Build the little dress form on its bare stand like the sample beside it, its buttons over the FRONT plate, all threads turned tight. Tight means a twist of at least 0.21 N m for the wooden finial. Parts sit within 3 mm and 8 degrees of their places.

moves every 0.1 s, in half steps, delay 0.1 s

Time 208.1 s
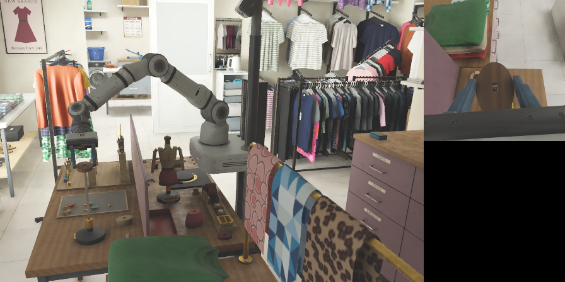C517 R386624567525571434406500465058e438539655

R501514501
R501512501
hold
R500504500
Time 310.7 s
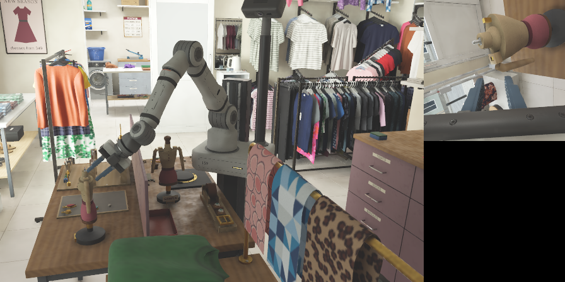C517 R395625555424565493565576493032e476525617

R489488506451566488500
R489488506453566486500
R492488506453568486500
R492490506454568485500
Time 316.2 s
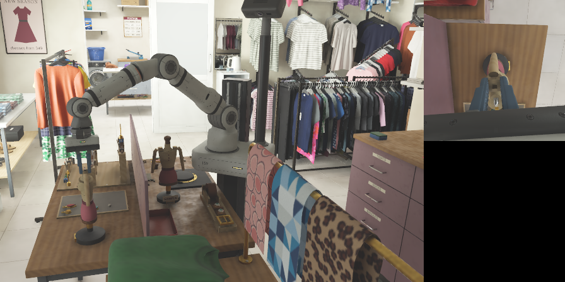C517 R388626561504599490407500464017e452537623

R506498505500466500500
R507498507500452497500
R509498508499436499500
R510498509499424499500
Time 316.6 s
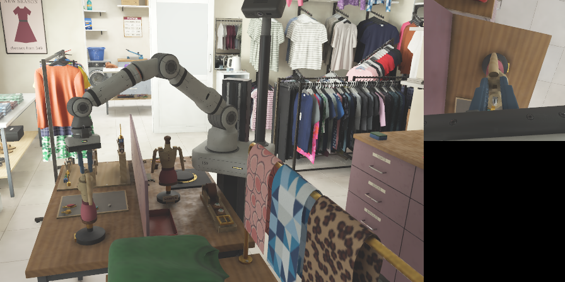C517 R389626562507599491420500440017e452537624

R512498511499418499500
R512498511499416499500
R510498512500416497500
R510496512501416499500
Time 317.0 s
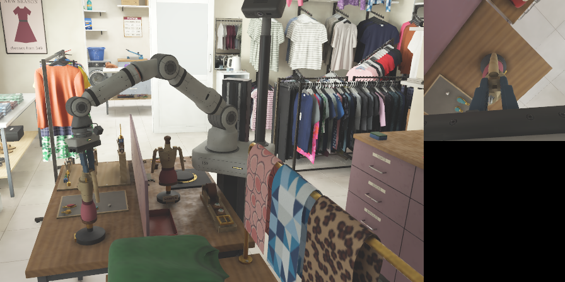C517 R391625564512599496467500406017e452538623

R508496512501416499500
R508496512500416500500
R508498515501416499500
R506498517501416499500
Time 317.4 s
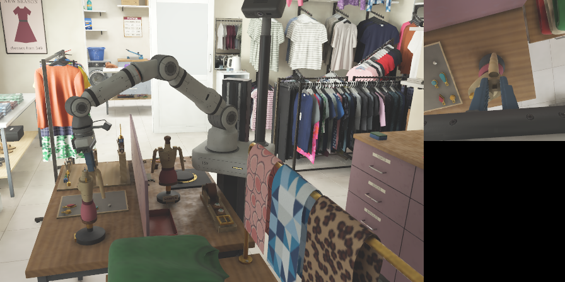C517 R393625567513599504526500403017e452538622

R506498517501416499500
R505496518501418499500
R504496520501416499500
R501496520501416499500
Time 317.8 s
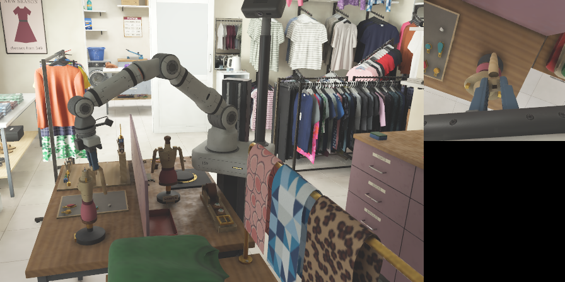C517 R394625570509599511575501434017e454536622

R501496520501416499500
R498496520503418500500
R495496523503418500500
R494498521501422501500
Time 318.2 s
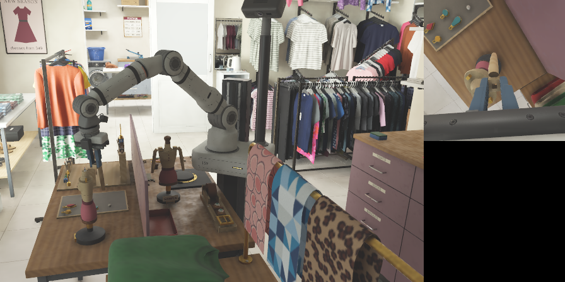C517 R394624574501599516599501488017e457532624

R494498519500438500500
R493496513500454500500
R495498509500470500500
R496500504501480501500
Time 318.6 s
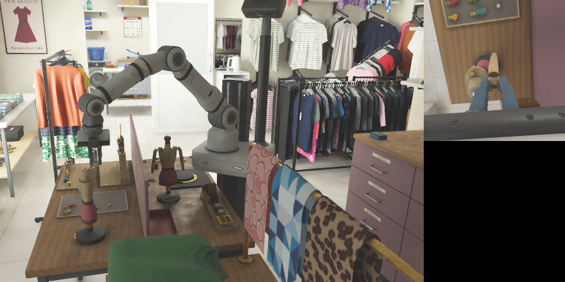C517 R392623578495599515596500529017e459529626

R500500503501490501500
R500498500500496500500
R500498500
hold
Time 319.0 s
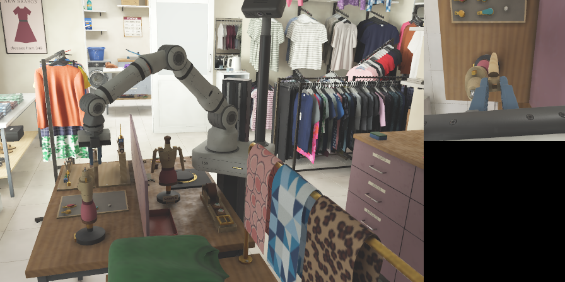C517 R392623578493599515593501536017e459529626

R496500502
R476504500
R455508499
R449520499
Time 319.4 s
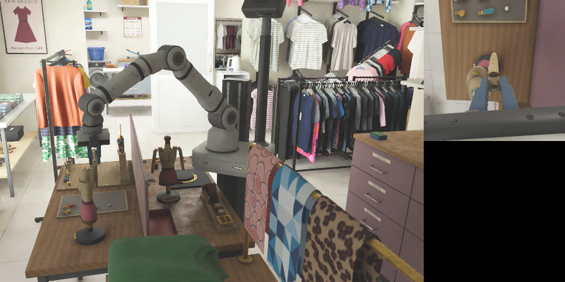C517 R389624578493599515593501535017e456532626

R459528500500502500500
R477524501
R492516500
R497510500
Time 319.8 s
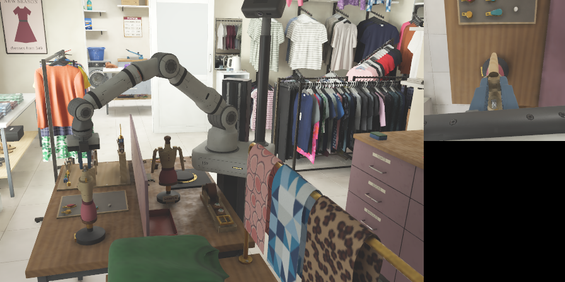C517 R382629578494599516594500535017e452537624

R500508500
R500508500
R501508501
hold
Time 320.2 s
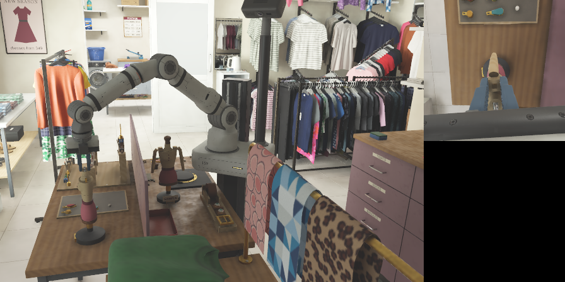C517 R382631578494599515594500535017e451538624

R500502500
hold
hold
R500506500
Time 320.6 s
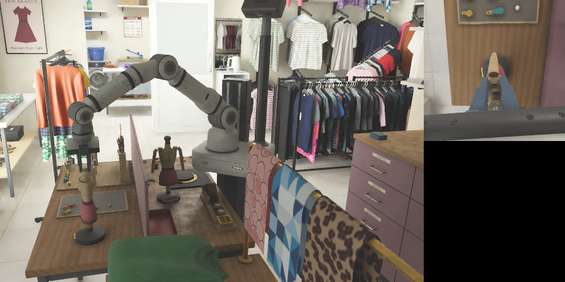C517 R382631578494599515594500535017e451538624

R501512501
R501516501
R500512500
R500506500
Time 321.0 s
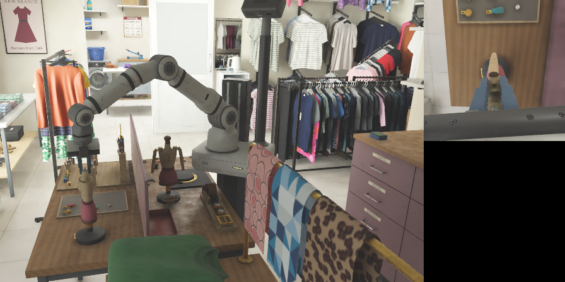C517 R382634578494599516594500535017e451539623

R500504500
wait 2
R500504500500500500510
R500504500500500500509
hold
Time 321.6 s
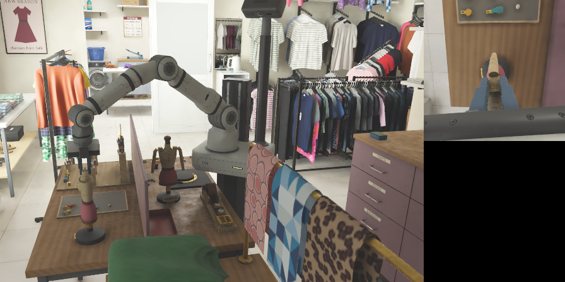C517 R382634578494599515594501535018e451539623

hold
hold
hold
hold
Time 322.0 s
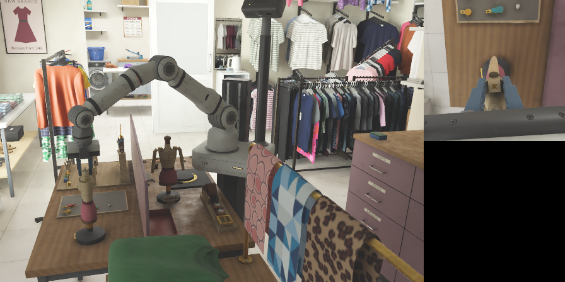C517 R382634578494599515594501535026e451539623

hold
R500478497
R503456497
R509438514498506496500
R519436542500514492500
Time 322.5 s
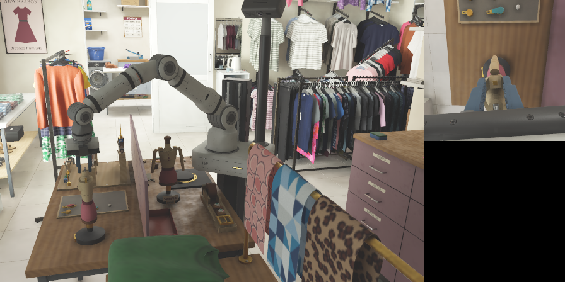C517 R382629578494599515594500534026e452536625

R523448581504524484500
R530468612506530479514
R534484629507532474500
R535486630510532474500
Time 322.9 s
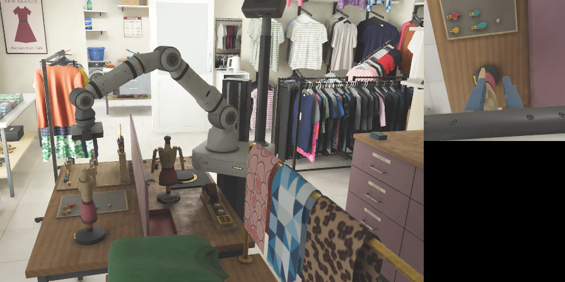C517 R387619595508598517598489517031e454527636

R535486630509534476500
R535486627510534477500
R537486629509534478500
R537488629509536478500
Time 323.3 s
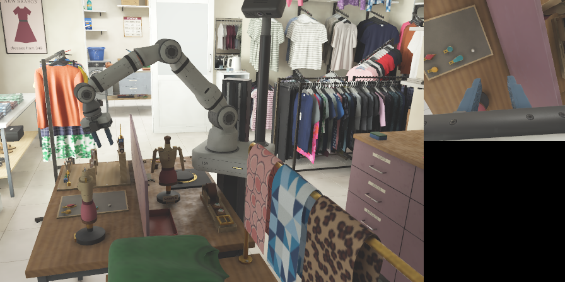C517 R394617622529594519596472493040e453522648

R535488627508536480500
R537488626506536481500
R537488626506534484500
R538490624507534487500
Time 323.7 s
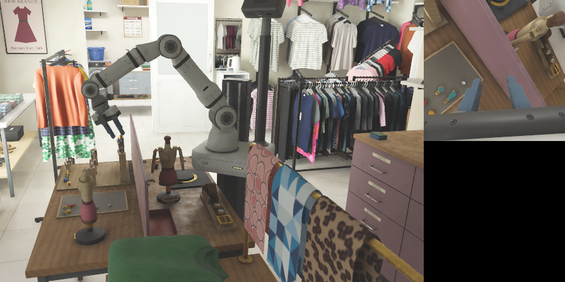C517 R401614648545588513586461468040e454518662

R536492623505536488500
R534494623507536490500
R534498623505536491500
R534502623504536496500
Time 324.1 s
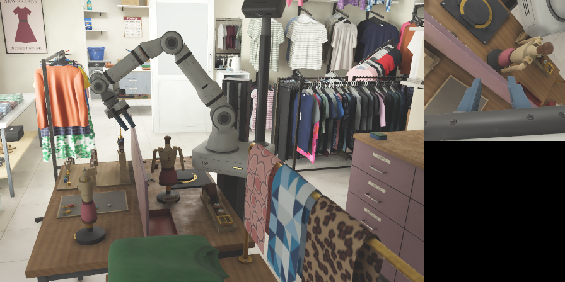C517 R408613673554584504572456446040e456515675

R531510623504536498500
R526516622504534501500
R524530619503534506500
R519538618503532511500
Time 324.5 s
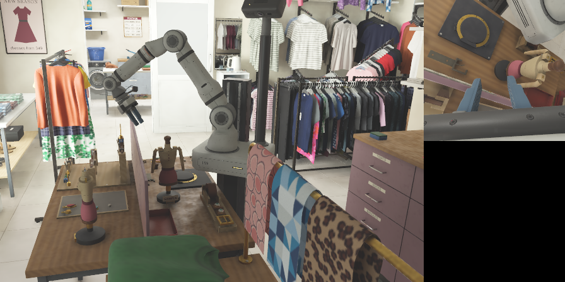C517 R414615698554584491555457429040e459515689

R514548618503530514500
R511554616505530515500
R505562613506528517500
R503566612507526520500
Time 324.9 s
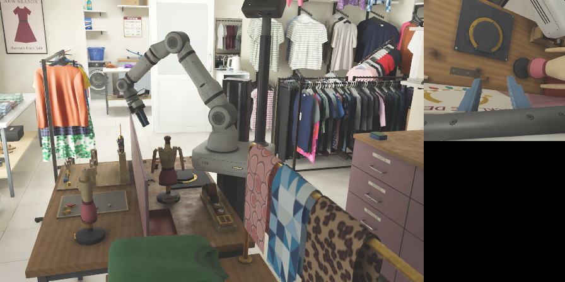C517 R417625723542589482542463417040e459518703

R501570612508524521500
R496572611511522521500
R492576609514518521500
R488580605515516522500
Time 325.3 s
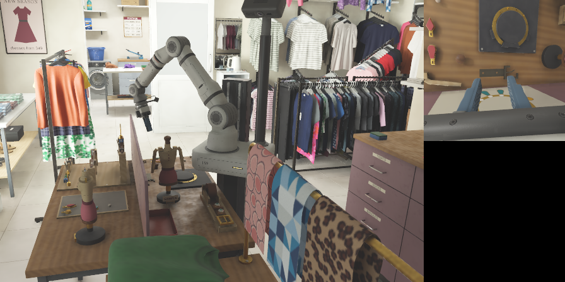C517 R417640746526595481531473409040e458525717

R485584603515512522500
R482588600516510521500
R479592597518506519500
R474594590519504518500
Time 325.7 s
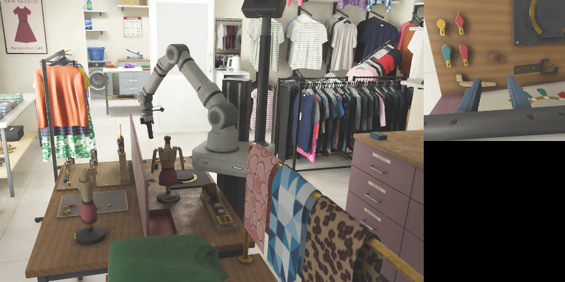C517 R414657767511599489526486404040e456536730

R472594575516502515500
R473590556513500512500
R474572531509500508500
R481548512
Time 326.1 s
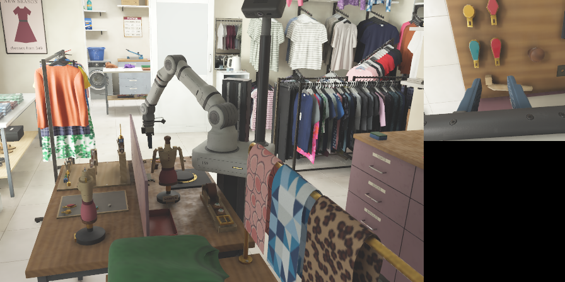C517 R409676781502600498525498403040e452550738

R489522500503498503500
R494508497
hold
hold
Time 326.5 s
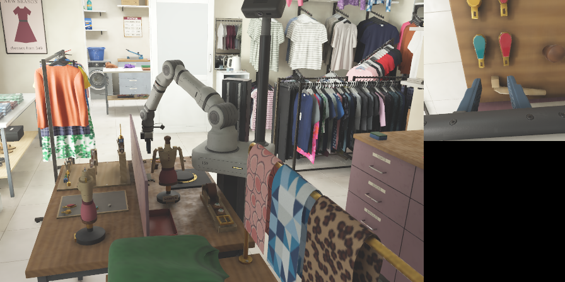C517 R407681782500600500526500403040e451552738

hold
hold
R496512499
R490528499
R486544498
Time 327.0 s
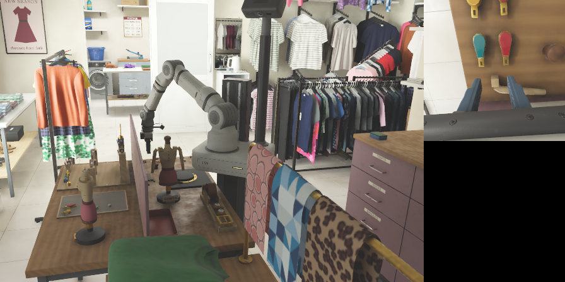C517 R406683781500600500526500403040e450554739

R483550498500502500500
R483550495
R484544496
R487534496
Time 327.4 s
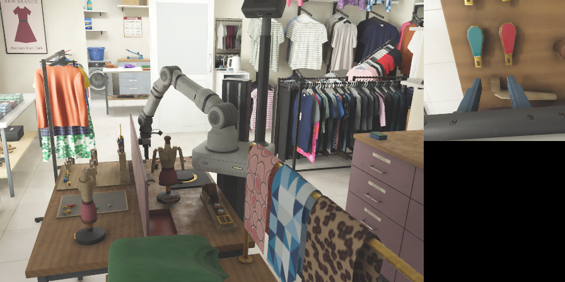C517 R403692781500600499525499403040e446563740

R491522498
R496510499
hold
R500500500
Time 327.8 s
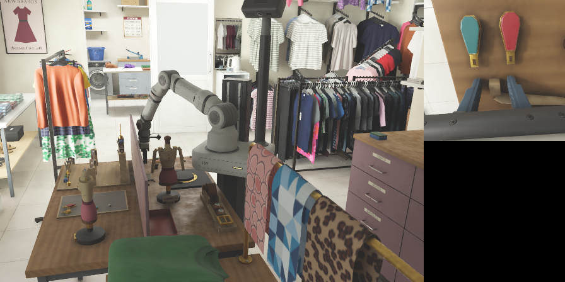C517 R402696780500600500525500403040e445566740

R500500500500500500460
hold
hold
hold
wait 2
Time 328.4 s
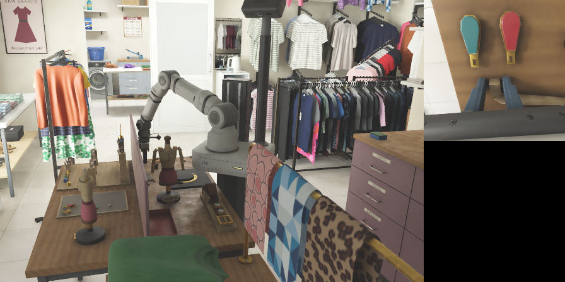C517 R402696781500600500525500403017e445566740

hold
hold
R500496500
R500486500
R500472500
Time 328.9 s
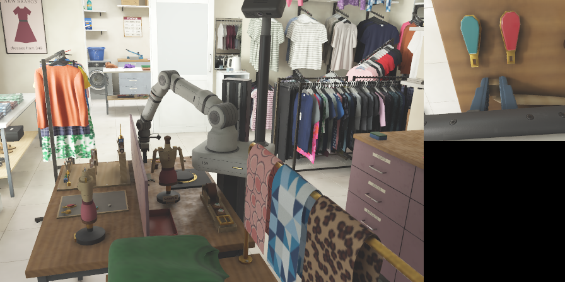C517 R402695781500600500525500403016e445565740

R501450499
R501438499
R500454500
R500482500
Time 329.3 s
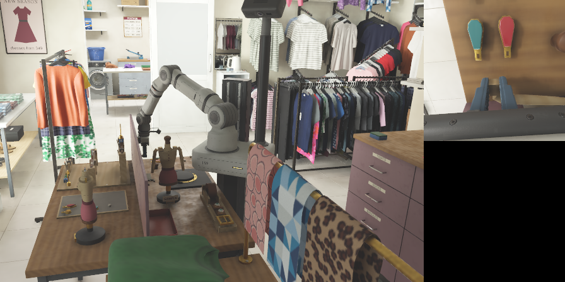C517 R402685780500600500525500403016e447557738

hold
hold
R503480500
R507456498501498501500
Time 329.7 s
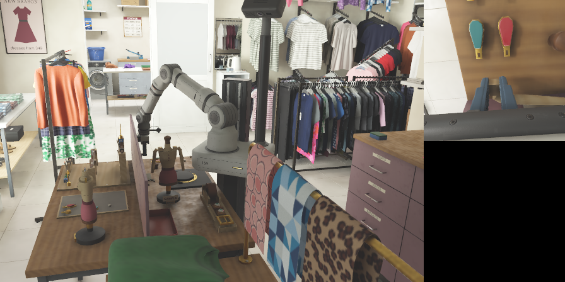C517 R402684780500600500525500403016e447556738

R518424489500496503500
R526402478497496500500
R527388462496496496500
R523386445493496493500
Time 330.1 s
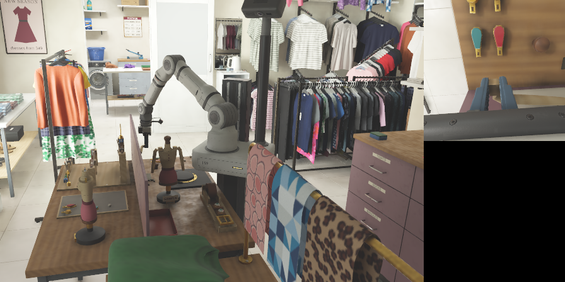C517 R406665776500600499527499404016e454541732

R520386431491496495500
R518390424491496495500
R514394420491496495500
R510398415491494492500
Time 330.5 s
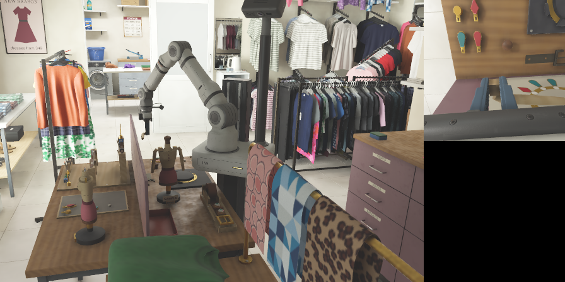C517 R410643762503600494530493405016e462524719

R505402409493490493500
R502408404493486496500
R494416397494484497500
R484428390496482499500
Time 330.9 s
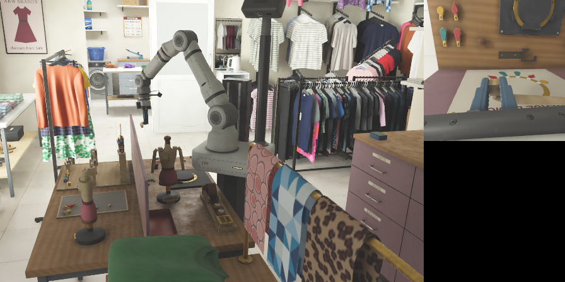C517 R411624742507599490538488408016e470513705

R471448384497480500500
R462466378497480503500
R455482377496480504500
R454496376496480504500
